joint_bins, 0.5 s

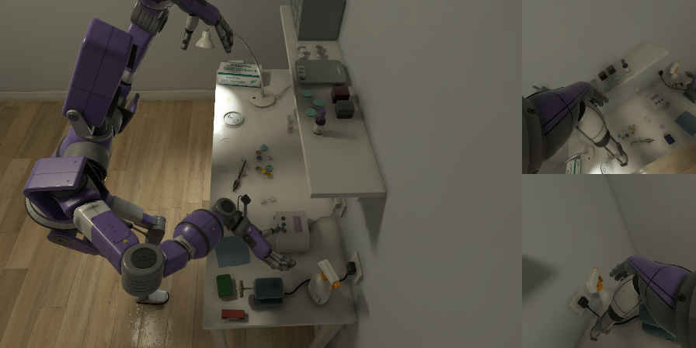R joints 121 51 -113 108 -163 81 -2, 650 -282 239, 86 15 -50, 17 -99 0, 96, tips 15 -13 123, 21 106 124, 4 106 126, -13 107 122. L joints 169 25 -76 69 99 -115 49, 430 109 667, -5 -1 -100, -100 0 5, 96, tips 15 12 123, 21 -106 124, 4 -106 125, -13 -107 122. Torso joints 416. Camera 525 -739 1194, 5 61 -79, 100 -5 3

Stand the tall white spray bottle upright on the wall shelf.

113 124 115 44 134 27 94 255 128 128 128 128 128 128 128 128 128 128 128 128 129 127 128 126 128 127 127 255 128 128 128 128 128 128 128 128 128 128 128 128 126
